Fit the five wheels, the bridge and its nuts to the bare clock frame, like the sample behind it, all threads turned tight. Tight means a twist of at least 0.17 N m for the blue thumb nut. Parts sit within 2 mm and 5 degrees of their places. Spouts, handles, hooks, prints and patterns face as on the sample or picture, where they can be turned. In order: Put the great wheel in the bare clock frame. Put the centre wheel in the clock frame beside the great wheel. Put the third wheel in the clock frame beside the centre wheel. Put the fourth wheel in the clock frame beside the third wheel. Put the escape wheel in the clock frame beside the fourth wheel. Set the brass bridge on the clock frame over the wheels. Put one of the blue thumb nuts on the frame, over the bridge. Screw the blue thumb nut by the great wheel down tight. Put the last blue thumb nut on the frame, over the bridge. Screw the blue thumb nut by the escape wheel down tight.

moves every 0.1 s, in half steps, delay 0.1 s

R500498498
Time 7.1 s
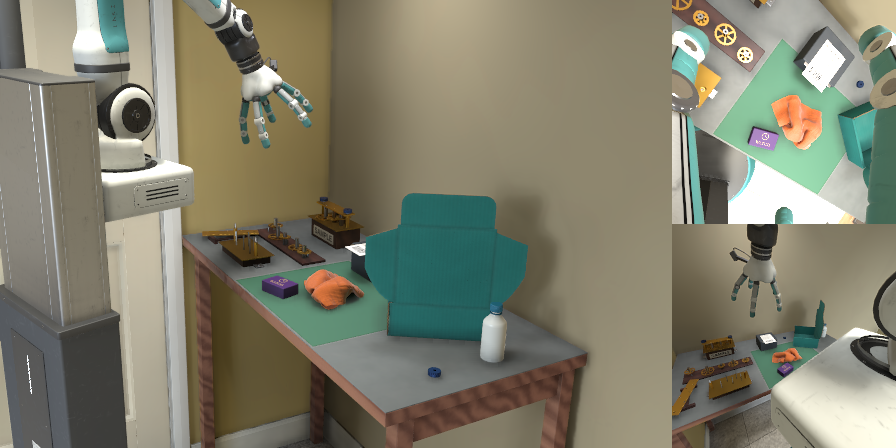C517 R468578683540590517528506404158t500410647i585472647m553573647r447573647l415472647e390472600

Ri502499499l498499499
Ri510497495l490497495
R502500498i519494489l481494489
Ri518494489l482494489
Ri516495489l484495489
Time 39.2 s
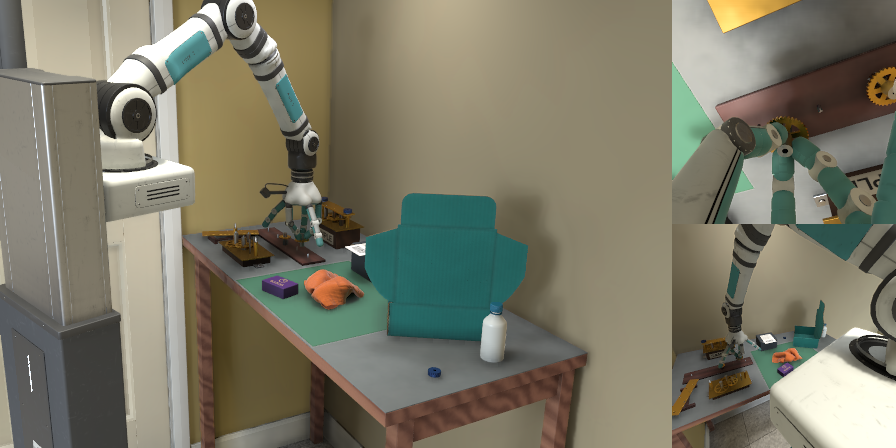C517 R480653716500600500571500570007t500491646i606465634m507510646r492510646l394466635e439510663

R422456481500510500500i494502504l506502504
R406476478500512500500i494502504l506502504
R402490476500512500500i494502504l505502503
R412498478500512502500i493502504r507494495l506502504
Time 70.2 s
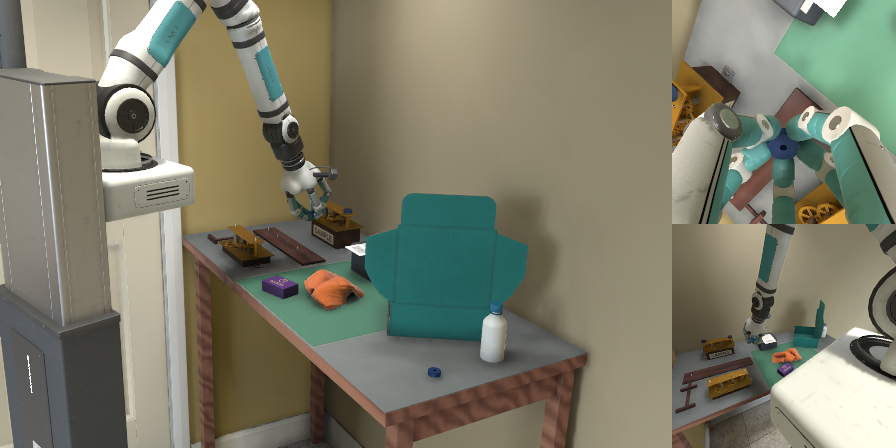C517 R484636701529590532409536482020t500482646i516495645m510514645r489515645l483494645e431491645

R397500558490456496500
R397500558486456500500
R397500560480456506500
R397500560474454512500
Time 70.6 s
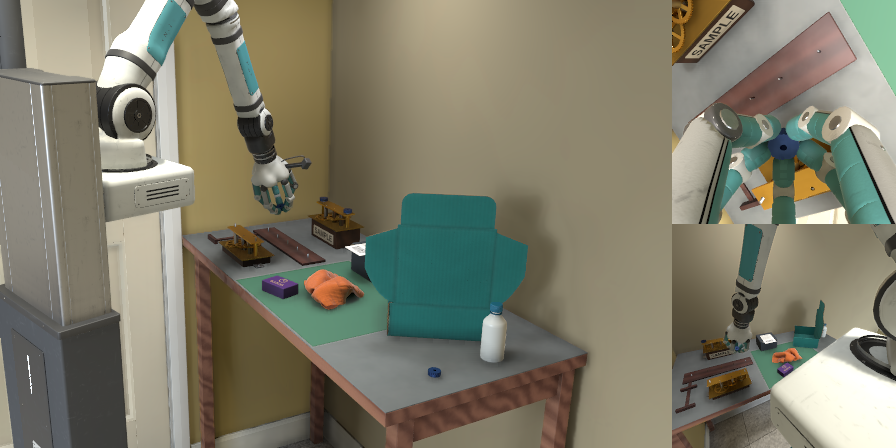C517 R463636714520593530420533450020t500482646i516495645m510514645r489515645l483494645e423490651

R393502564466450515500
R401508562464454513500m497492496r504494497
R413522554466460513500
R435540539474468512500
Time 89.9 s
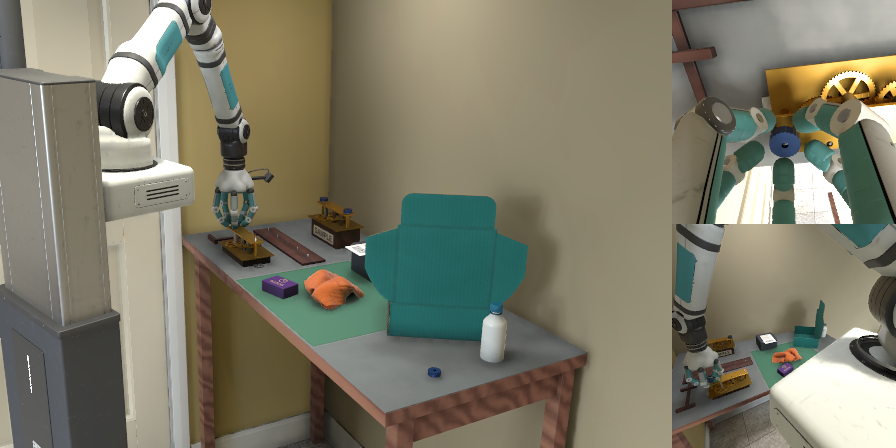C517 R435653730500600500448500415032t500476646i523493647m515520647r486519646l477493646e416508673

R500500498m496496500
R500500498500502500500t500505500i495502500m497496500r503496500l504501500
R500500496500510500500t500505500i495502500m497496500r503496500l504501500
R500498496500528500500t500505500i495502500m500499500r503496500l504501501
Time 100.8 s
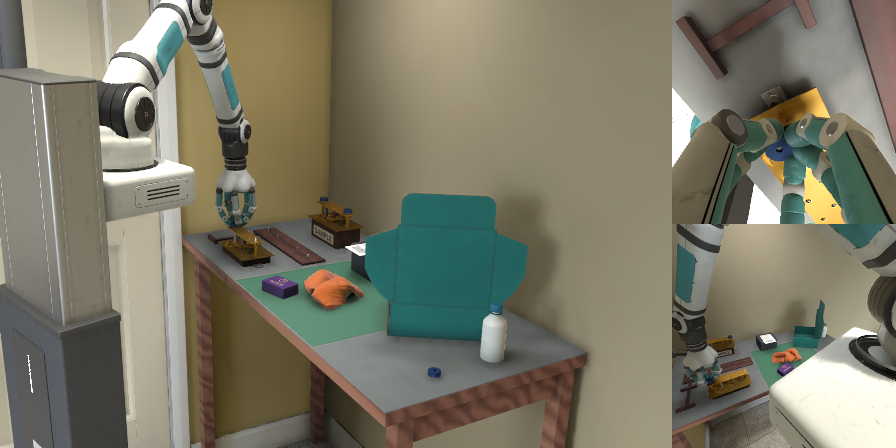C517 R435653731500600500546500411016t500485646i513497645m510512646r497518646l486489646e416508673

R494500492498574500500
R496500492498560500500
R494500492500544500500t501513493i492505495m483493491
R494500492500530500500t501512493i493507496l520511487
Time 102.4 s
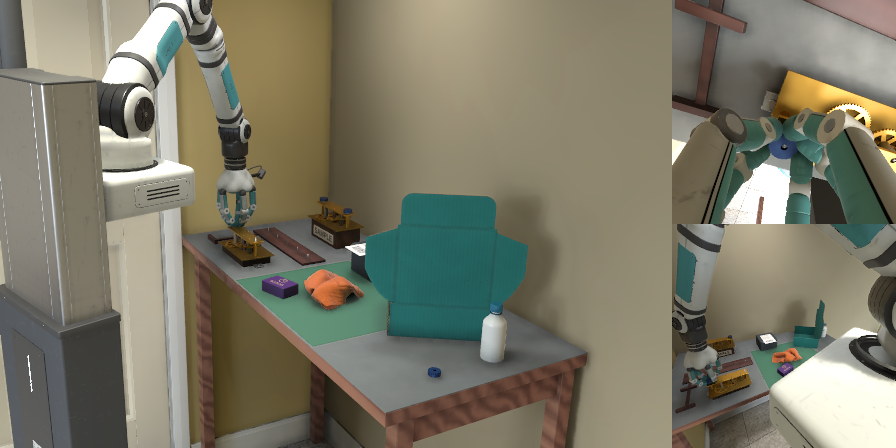C517 R435653731500600500492500400020t500484646i514493646m515509646r503520644l481495648e416508673

R496498494498458500500t500499499i501501499m499502499r496502501l497499500
R496500496498430500500t500494499i505500499m500507500r492504501l495498500
R498500496500406500500t500493500i508499500m501509500r487502502l496498500
R498498496500394500500t500493500i508498500m501510500r489499501l498498499
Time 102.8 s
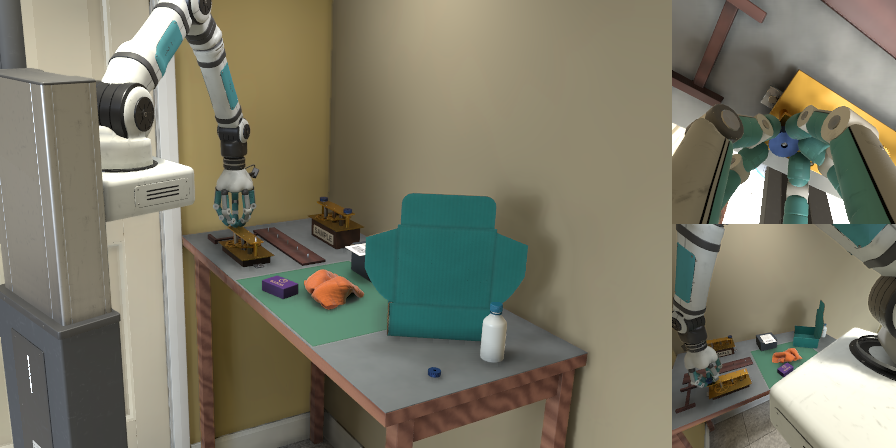C517 R435653730500600500530499405026t500480646i518494645m515513646r497522645l478494647e416508673

R500496498500392502500t500497501i505499501m499506501r492498501
R500498498500394502500i502500501m499502501
R502498498500394500500i500500501r498499500
R500498498500392500500
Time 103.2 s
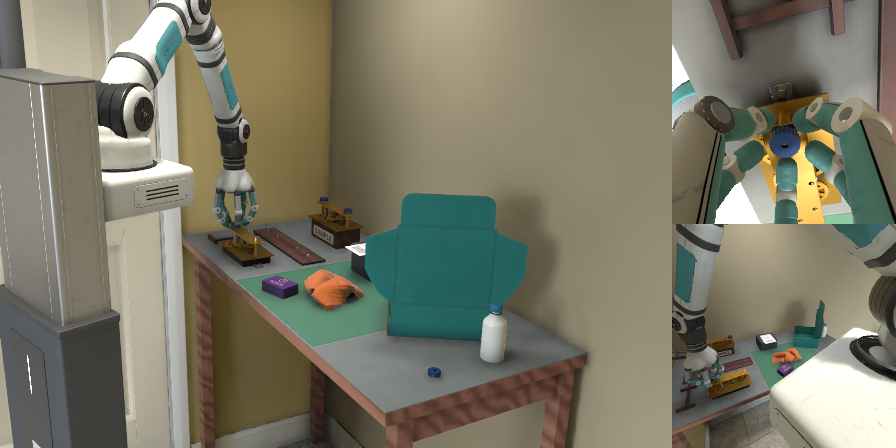C517 R435653730500600500590500456033t500475647i524492646m515520647r487520646l477492646e416508673

R500498498500392500500i499500500r499499500
R500498496500394500500
R500498496500394500500l501500500
R500498498500394502500
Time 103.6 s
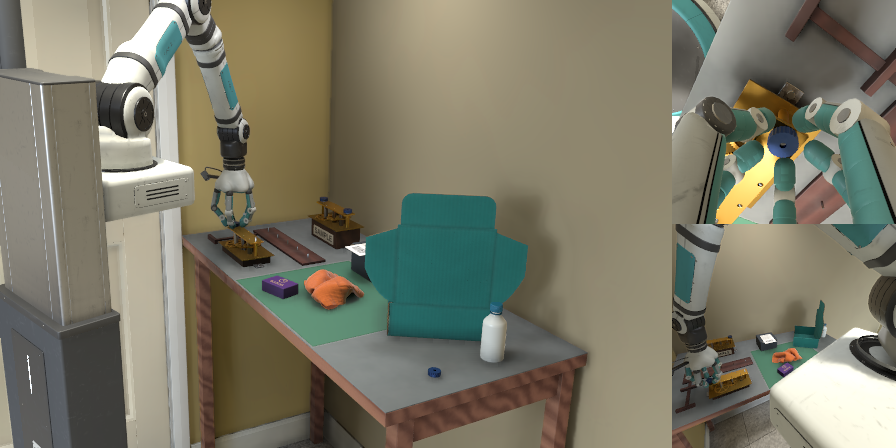C517 R435653730500600500594500534033t500475647i523492646m515520647r486520646l476492646e416508673

R500498498500394502500
R500498498500394500500
R500498498502394500500
R500496496500410500500
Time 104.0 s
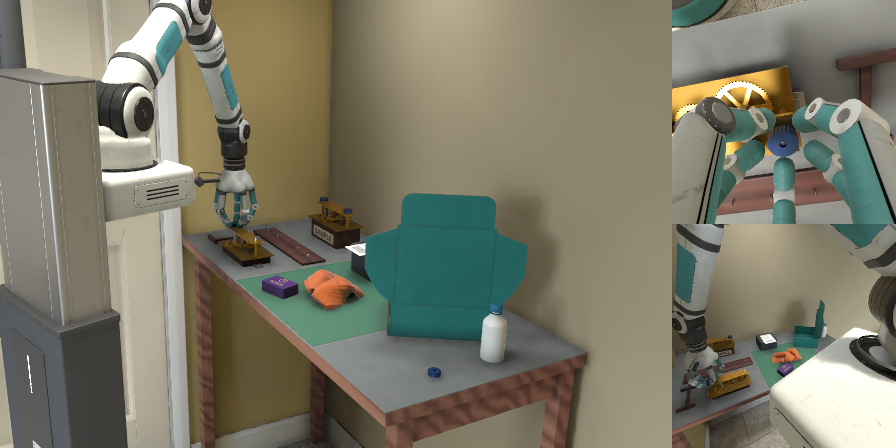C517 R435653730500600500541500591033t500475647i523492646m515520647r486519646l477492646e416508673

R500496496500434500500
R500498498500462500500
hold
hold
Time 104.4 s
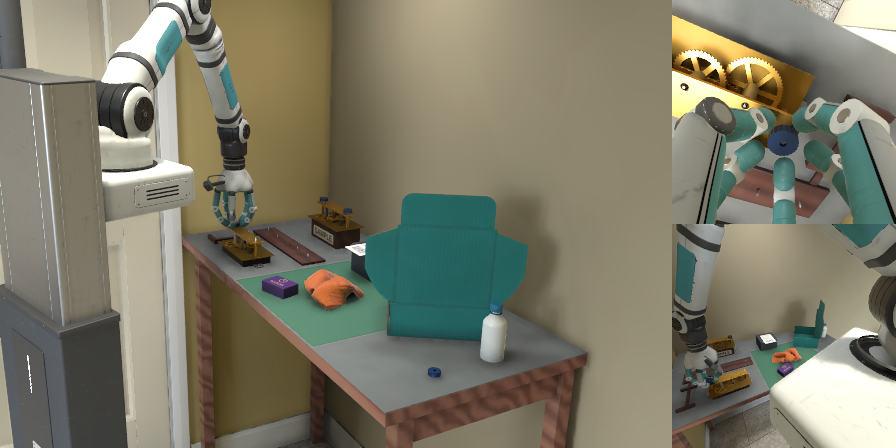C517 R435653730500600500500500600033t500476647i523492646m515520647r486519646l477492646e416508673

R500500498t500501500m499499500
Rt500505500i496501500m497496500r502497500l504501500
R500500496500502500500
Rt500505500i496502500m497496500r502496500l504502500
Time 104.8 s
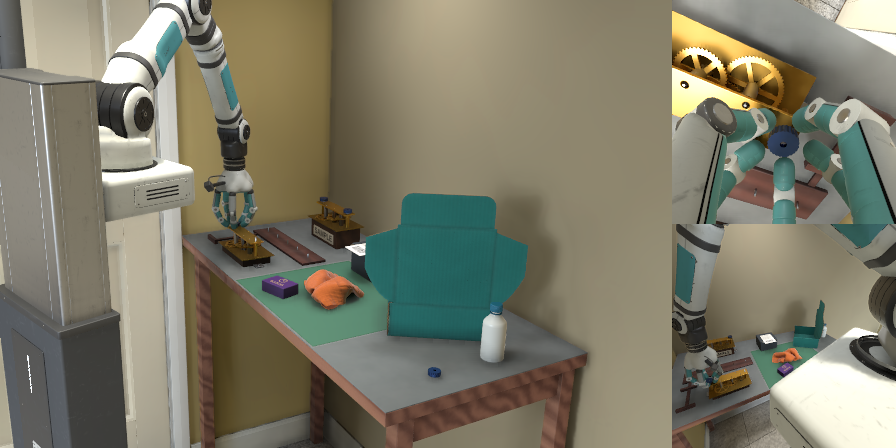C517 R435653730500600500501500600028t500478647i522493647m513518647r487518646l479493646e416508673

R500498498500502500500t500505500i495502500m497496500r502496500l504502500
R500498498500506500500t500503500i495502500m497496500r503496500l504502500
R500498498502522500500t500500499i495501500m496495500r503496500l504501500
R500500498502544500500t500503499i498501499m498498499r501499499l501500499
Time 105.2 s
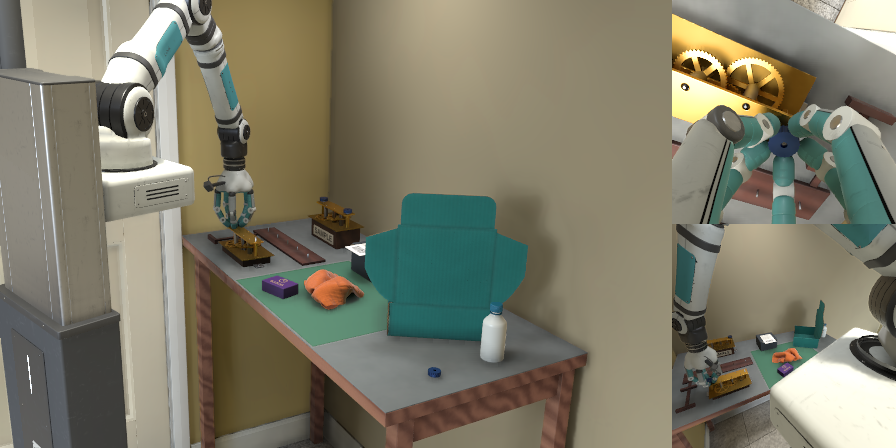C517 R435653730500600499505501600021t500481648i518494647m511515648r489515647l482495647e416508673

R500500498500570500500t500509496i491504495m494492494r505492495l509502495
R500500498500588500500t500515493i484508490m489486489r509486490l517504490
R500500498500586500500t500516491i480511486m485483486r512482487l522504487
R500498498500578500500i482513487m484485487r510482488l522500487
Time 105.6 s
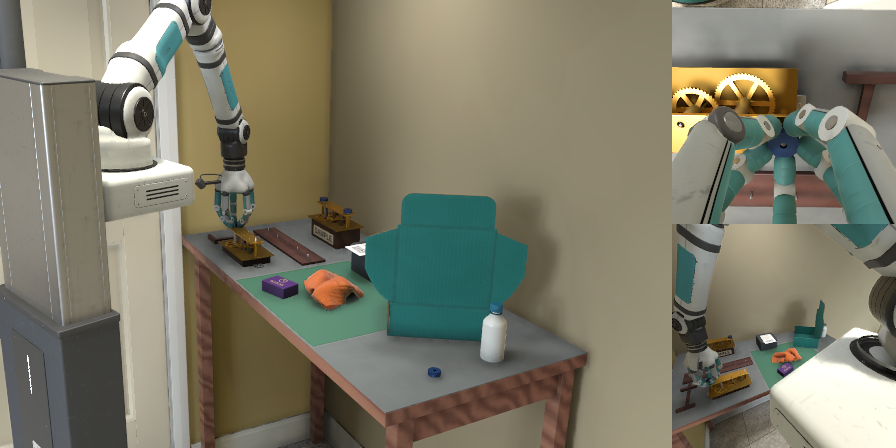C517 R435654730500600500556500583018t500483647i515491646m513511647r492515646l482499646e416508673

R500498500502564500500m480487486r506481488l522496488
R500498500502550498500i484514488m478490487r503479489l522494489
R502496498500536500500i486514489m478492488r502478488l522497488
R502496498500526500500
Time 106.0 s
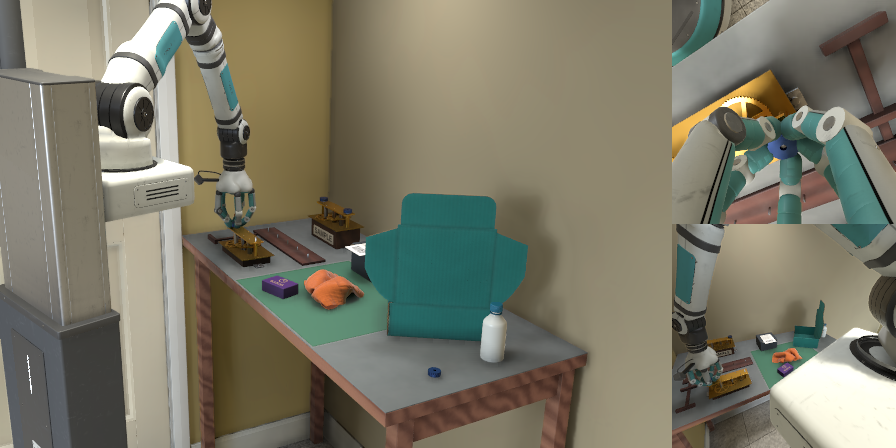C517 R434654730500600500585500552017t500484646i512492645m514507645r495517645l483498646e416508673

R502498498502516500500i488516490m476494488r500476488l523495487
R502496496502510500500i488517490m476495488r499475488l524494487
Ri489517490m475495488r498475488l525492487
R502498496500504500500
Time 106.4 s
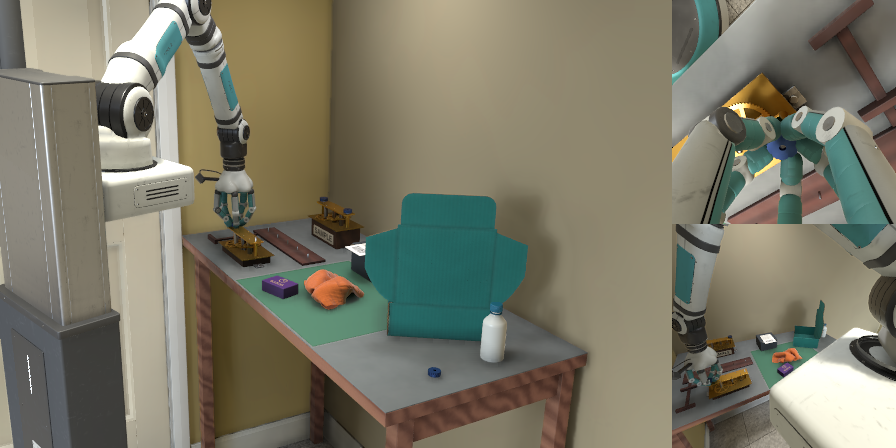C517 R434654730500600500590500543017t500484646i513492645m514508646r496517645l482498646e416508673

Rt501514492i490519490m475495488r498474487l525491486
Rt501515492i489520490m481490488
Rt500511494i489512492m489490492r502481491l519500490
Rt500504498i497505498m495497498r500494498l507500497
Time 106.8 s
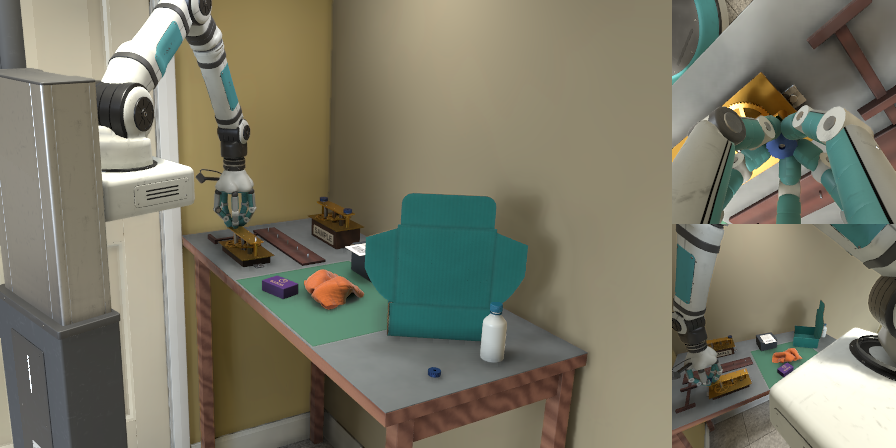C517 R435654730500600500590500543017t500483646i513491645m508513646r495516645l482495646e416508673

Rt500499500i500500499m501500500r500501500l500501500
R500498496i501500500l499500500
Rm500501500r498500500
Rt500499500i501501500r498500500l499499500
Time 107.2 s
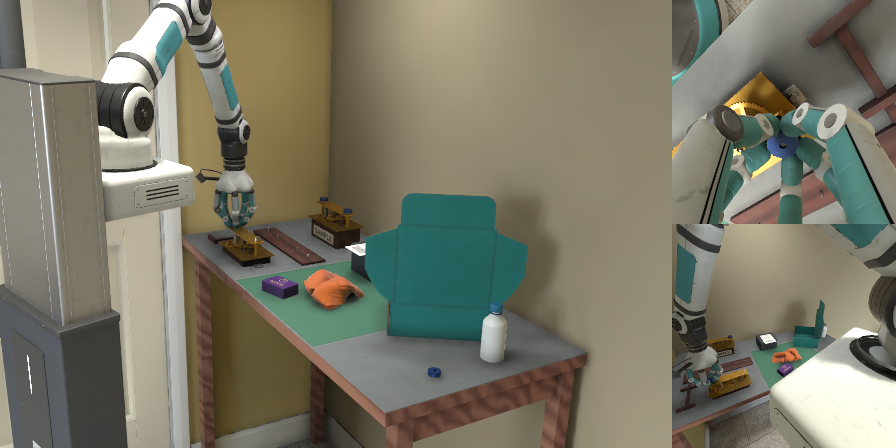C517 R435653730500600500591500542021t500481647i515489646m511514647r495518646l480496647e416508673

Rt500497500i503501500m500503500r497502500l497498500
Rt500493499i508501500m504508499r493504500l494496500
Rt500490499i514500500m507512499r489507500l491495499
Rt500492500i511500501m507510500r491505501l492496500
Rm504505501l495498500
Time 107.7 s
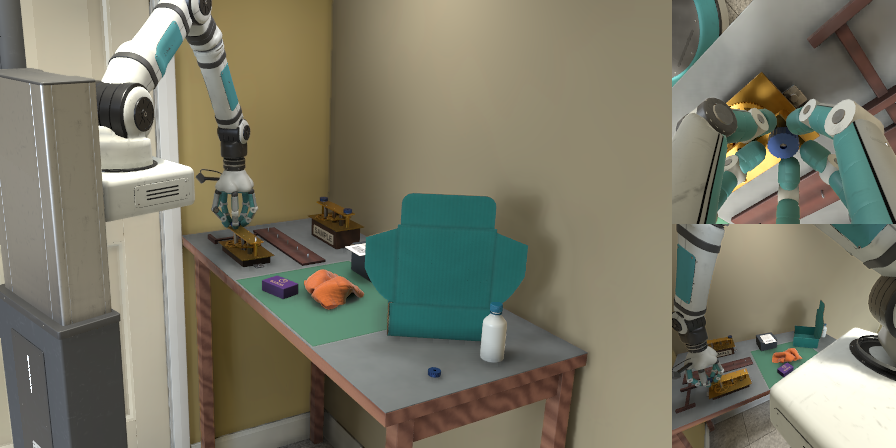C517 R435654730500600500591500542037t500473646i524491646m515522646r487523646l474492646e416508673

R500494498l499499501
R500480498m500499500r499500500
R502466494502498500500m500499500
R506466480506494498500
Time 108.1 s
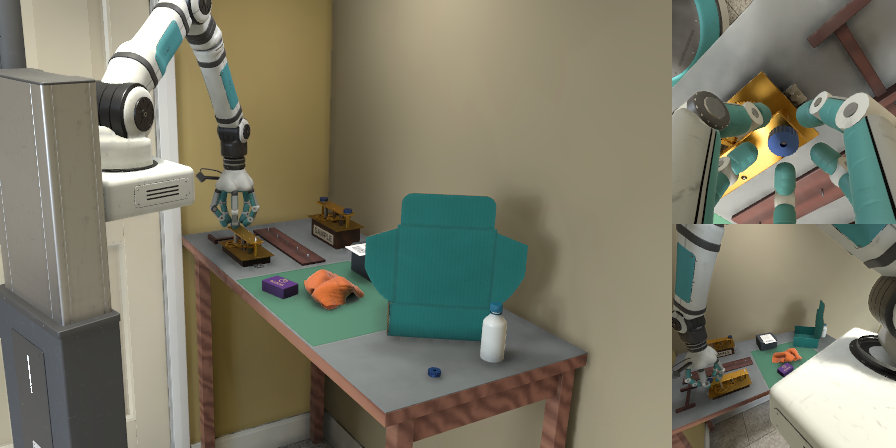C517 R435651730500600500591500542044t500470647i528490646m517525647r483524646l471491647e416506671

R515476460512492494500
R527488433520486488500
R538494413526480484500
R529498427522482488500
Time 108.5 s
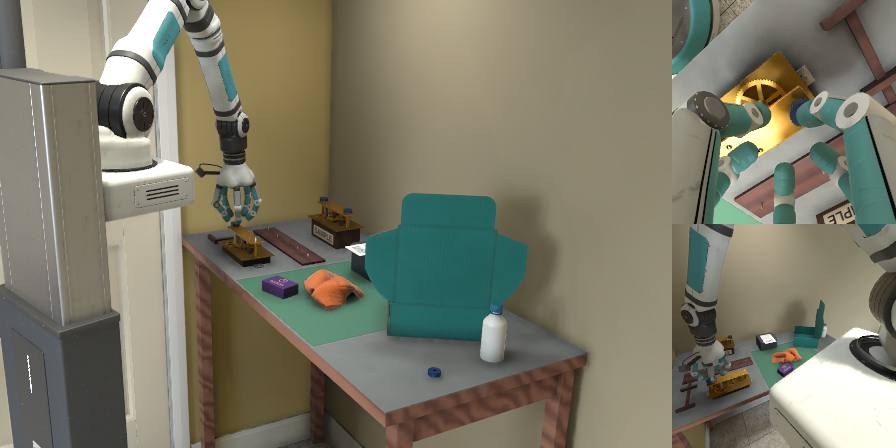C517 R439647720506599512586489549043t500470647i528490646m517524647r483524646l472491647e417496662

R517498454512490492500
R513500470506494492500
R513500472506494492500
R511498470506494494500
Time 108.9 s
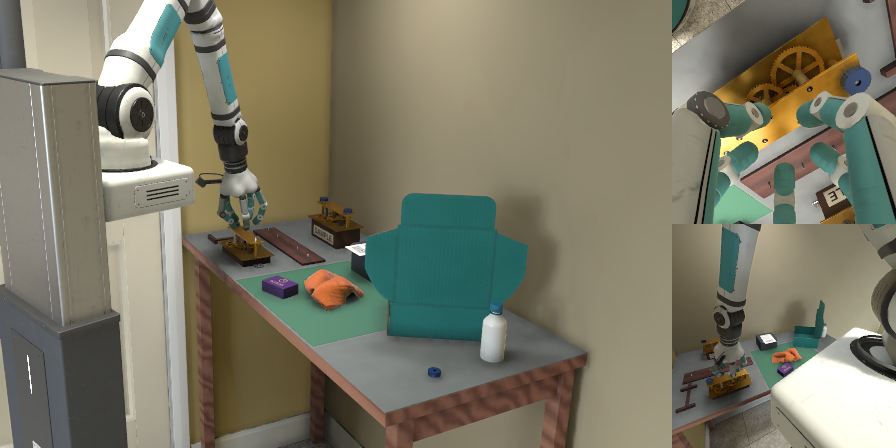C517 R443647711511597522581479555043t500470647i528490646m517524647r483524646l472491647e419494657

R511496470506494494500
R513498468506494494500
R517498462506494490500
R529498437506488484500
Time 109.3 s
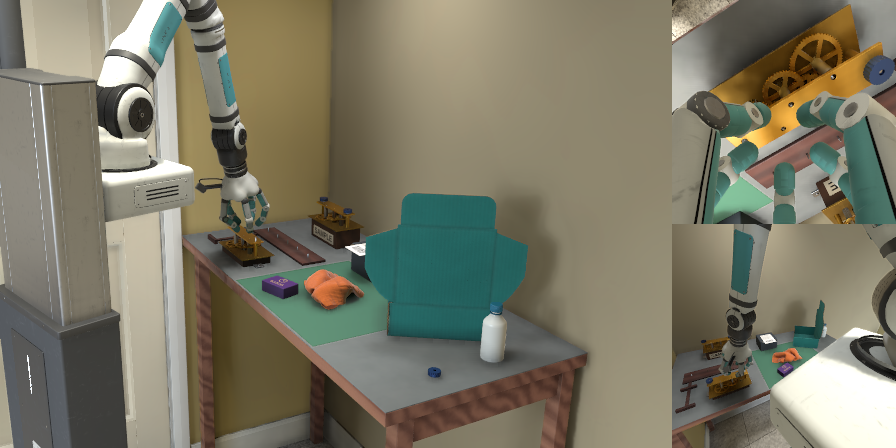C517 R446647705514595527577473557043t500470647i528490646m517524647r483524646l472491647e420492654

R542498407504480478500
R546498391498478480500
R548500389488478486500
R548500393478478492500
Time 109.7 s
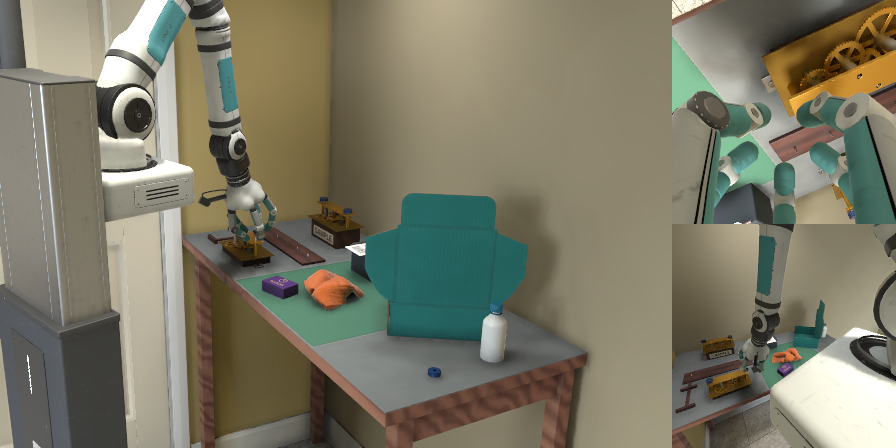C517 R455647685522593530564462567043t500470647i528490646m517524647r483524646l472491647e427489646

R548498395470476497500
R550498395472476501500
R550498393476476504500
R550498391478476502500
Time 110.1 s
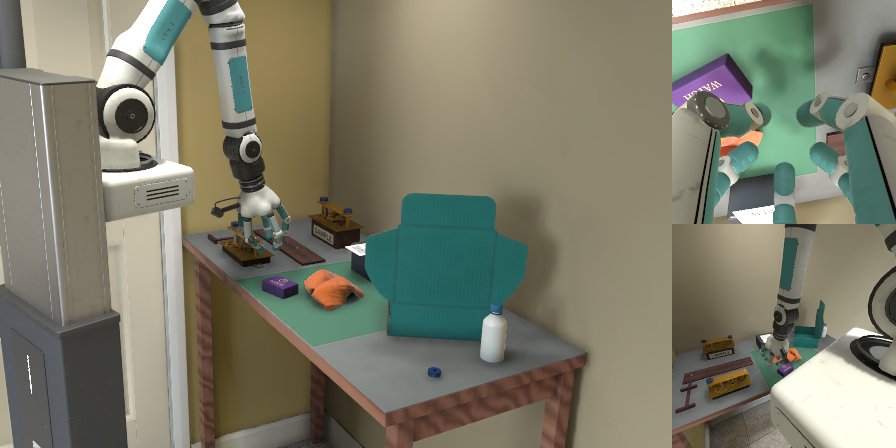C517 R465647662520597517549476584043t500470647i528490646m517524647r483524646l472491647e434488635

R550498389482476500500
R550496389484476496500
R552496389486476494500
R552496387486476490500
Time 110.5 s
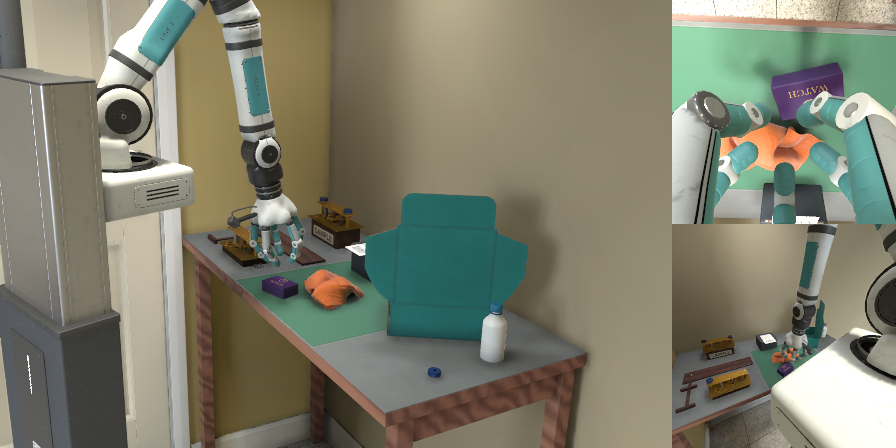C517 R475647639518598508532486594043t500470647i528490646m517524647r483524646l472491647e440487622

R552496387486476486500
R550496387486476482500
R548500389484478480500
R546500389480478478500
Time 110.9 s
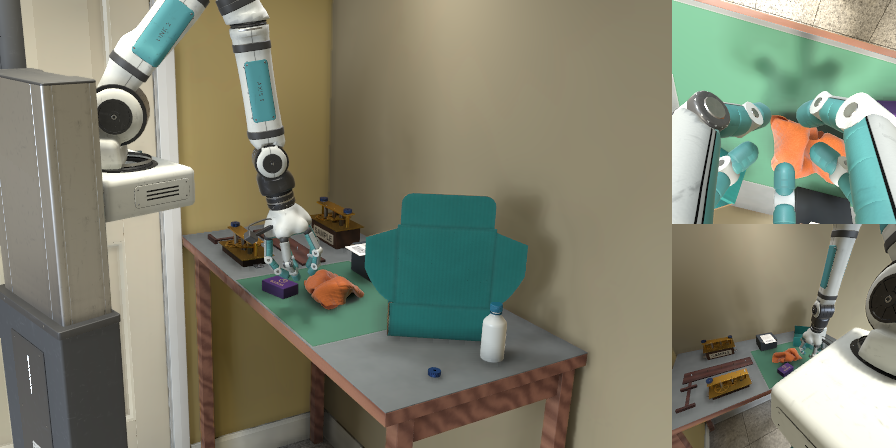C517 R486647615528596504513492599043t500470647i528490646m517524647r483524646l472491647e445488609

R548500391478478476500
R548500393476478484500
R550500393476478496500
R552498393478480502500
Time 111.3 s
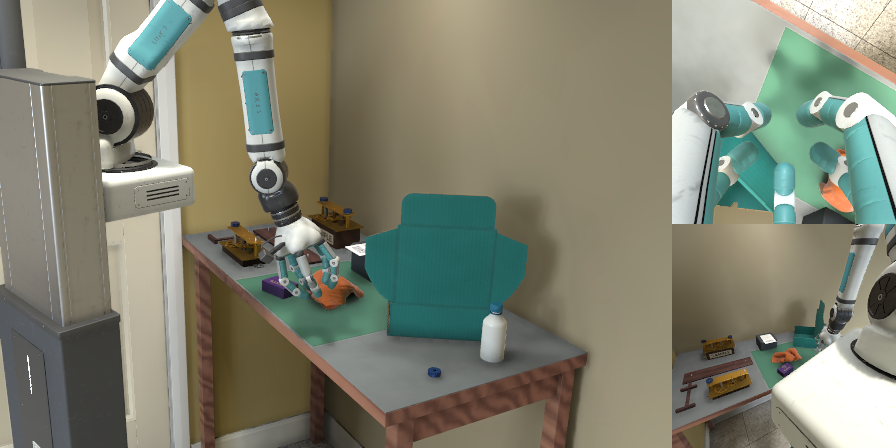C517 R496647592540591495496507600043t500470647i528490646m517524647r483524646l472491647e448491596

R552498395480480506500
R562498403482478510500
R576498413486476516500
R593498430494474522500
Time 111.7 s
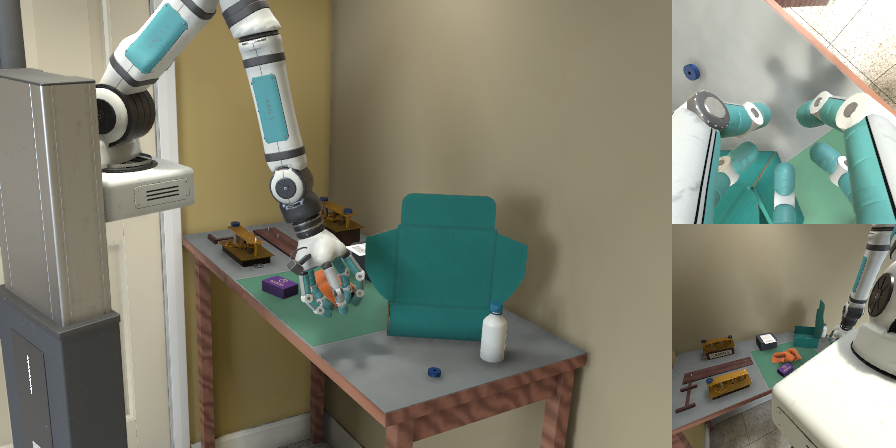C517 R509647570536593489478520596043t500470647i528490646m517524647r483524646l472491647e451495587

R603498446499474528500
R601500458501476530500
R595500468501478528500
R586510476504478524500
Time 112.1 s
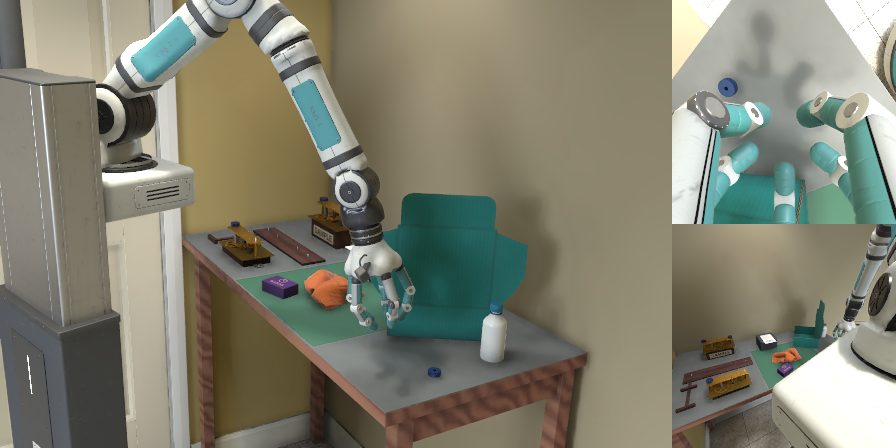C517 R531647559518598494457513589043t500470647i528490646m517524647r483524646l472491647e461508582

R580522478506482522500
R568534481506484518500
R546550487504488512500
R526560492502494506500
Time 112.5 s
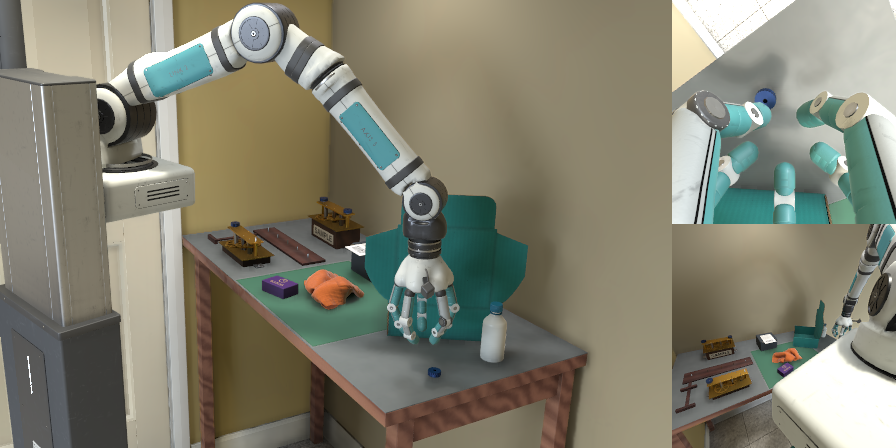C517 R547654554502600500444501583043t500470647i528490646m517524647r483524646l472491647e472528579

R510550498
R502532500
R498512500
hold
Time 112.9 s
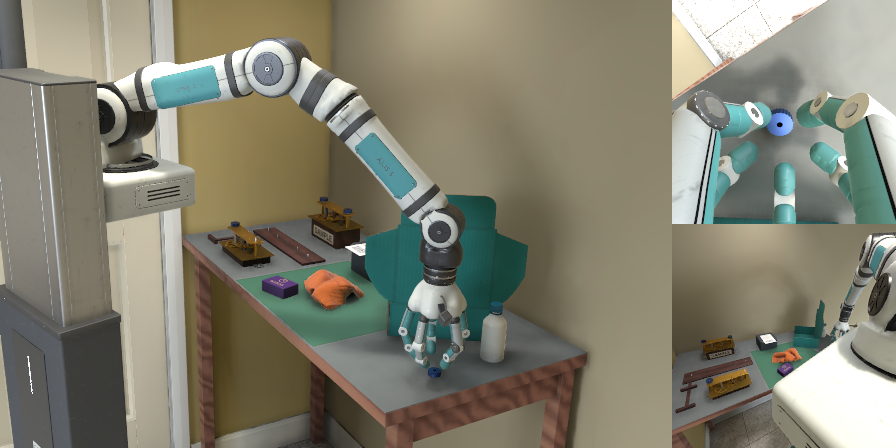C517 R549664554500600500443500582043t500470647i528490646m517524647r483524646l472491647e475536578

hold
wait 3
R496498502
hold
R496498502
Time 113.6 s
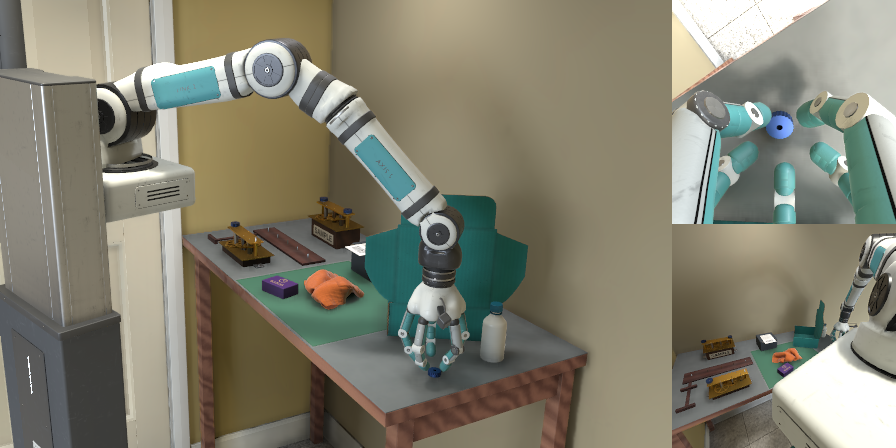C517 R549664554500600500443500582043t500470647i528490646m517524647r483524646l472491647e475535578

hold
hold
hold
R500502498
R502506498
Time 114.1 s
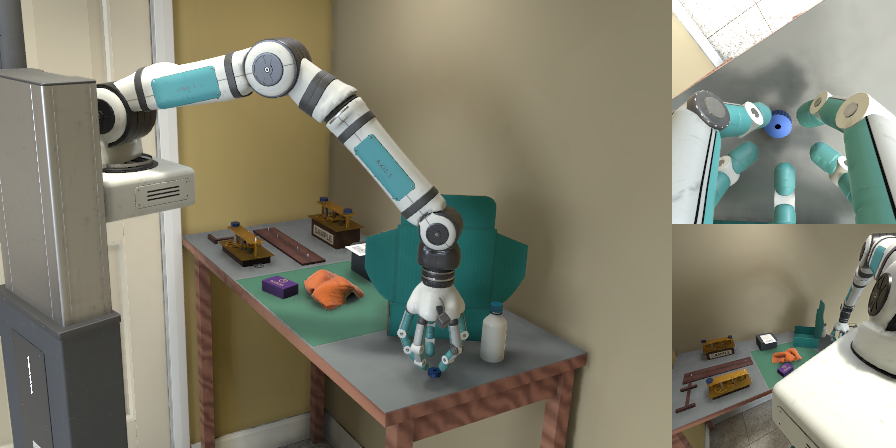C517 R549664554500600500443500582043t500470647i528490646m517524647r483524646l472491647e475536578

R504512496
R504516496
R502516498
R500514500
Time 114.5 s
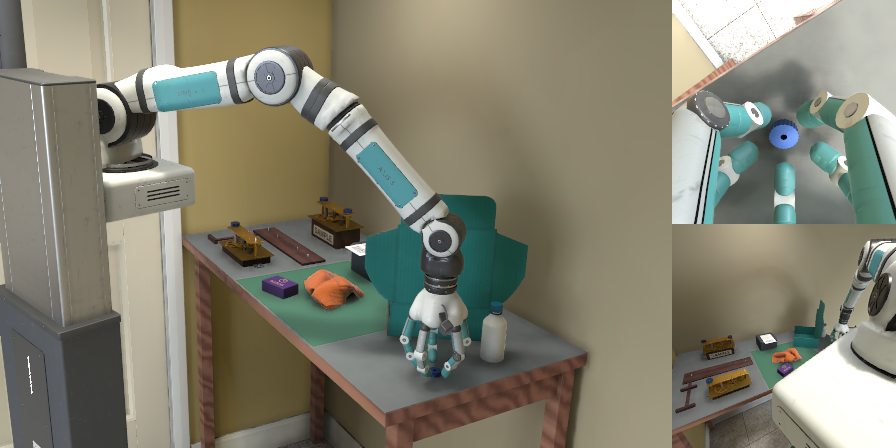C517 R550668553500600500443500582043t500470647i528490646m517524647r483524646l472491647e476539578

R498512500
R498510500
hold
hold
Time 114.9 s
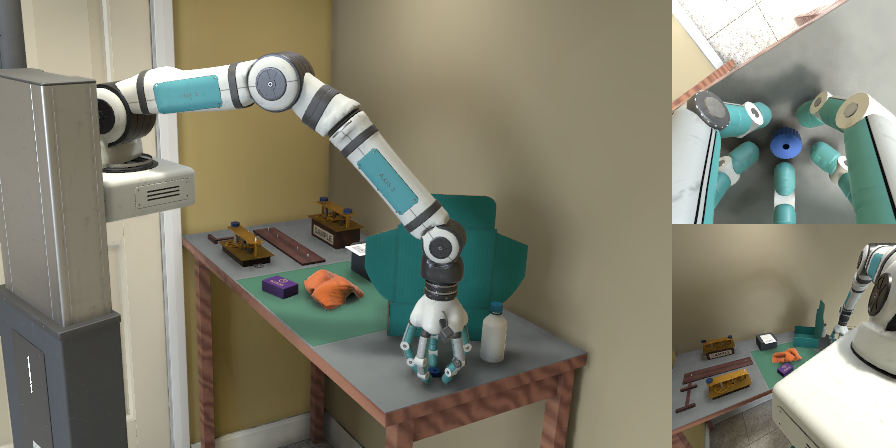C517 R550670553500600500443500582043t500470647i528490646m518524647r483524646l472491647e476541578

R496502500t500502500i499501500m499499500r500499500l502500500
R496504500500498500500t500505500i496502500m497496500r502496500l505502500
Rt500509500i492503500m495493500r505493500l509503500
Rt500511500i490503500m494491500r506491500l511503500
Rt500505500i490503500m494491500r506492500l505502500
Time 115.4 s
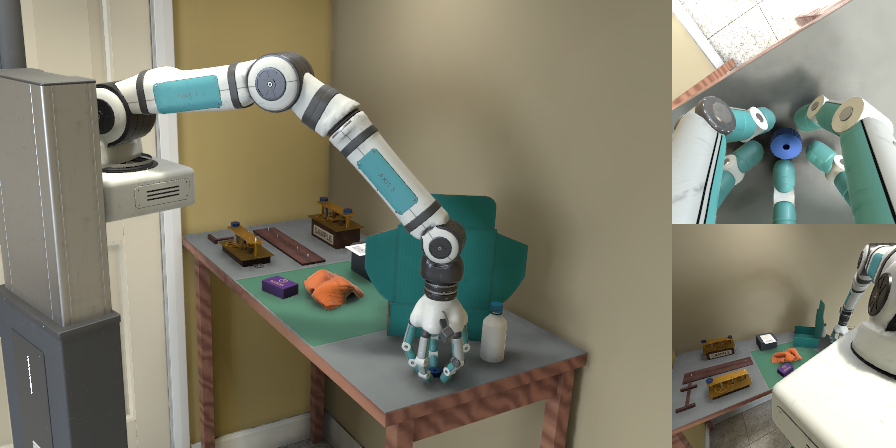C517 R550670553500600500442500582029t500479647i522493647m514519647r486519647l479493647e476541578

Rt500505500i495502500m497496500r503496500l505502500
Rt500501499i499500499m499499499r501499499l502501499
Rt500505497i497501497m497496497r503496497l506502497
Rt500508496i492502495m494492495r506492495l510503495
R494502502m494492495r506492495l510502495
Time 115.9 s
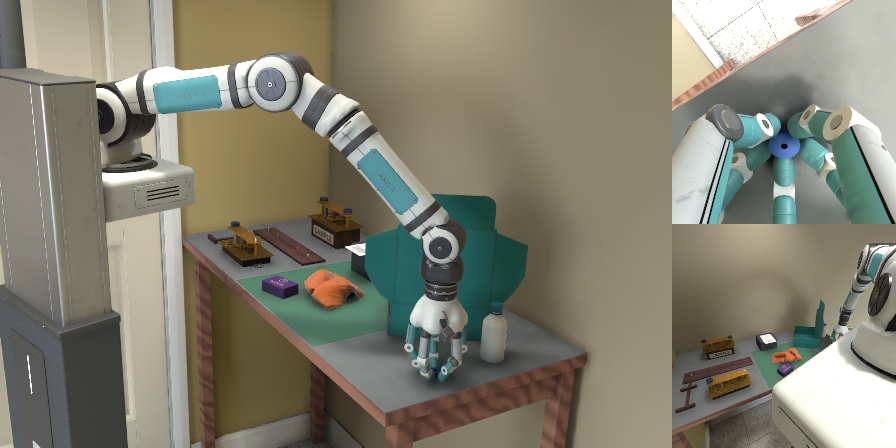C517 R550670553500600500442500582021t500482646i517494646m511515646r489515646l483495646e476542578

R494494502
R496484502
R498472500500502500500l508503495
R498466500
